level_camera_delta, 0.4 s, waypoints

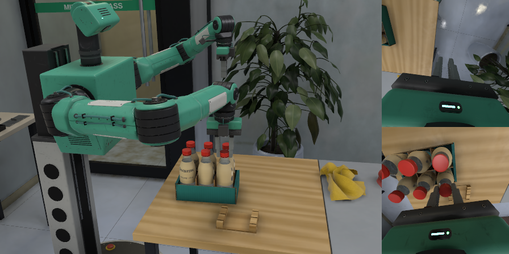R 93 539 1173, 0 100 -1, 99 0 -17, 30. L 128 373 1622, 0 100 0, 22 0 98, 15. Base. Camera 1493, -1 35 94, 100 4 0

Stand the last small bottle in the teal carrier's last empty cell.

R500499500499499501514 L500499500 B500500500
